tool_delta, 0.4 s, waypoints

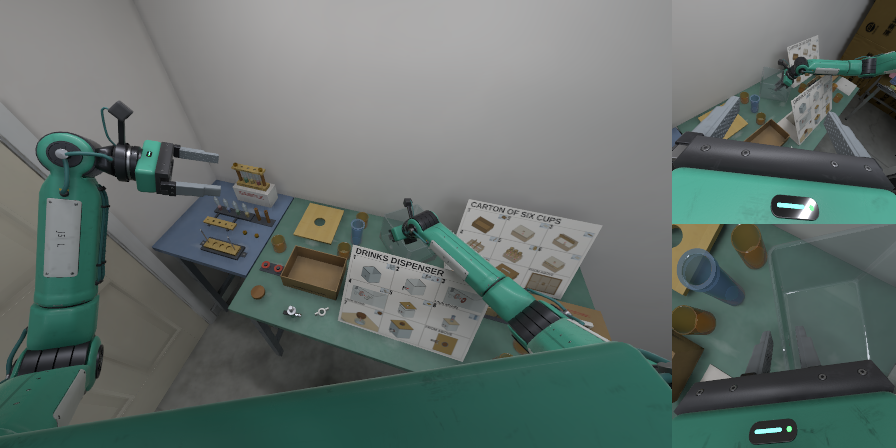R 232 764 591, -17 87 47, 93 -1 36, 30. L -257 329 419, 87 40 29, 34 -4 -94, 110. Base. Camera 899, 0 76 65, 100 0 0

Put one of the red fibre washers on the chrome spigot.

R524500456500500500500 L500500500
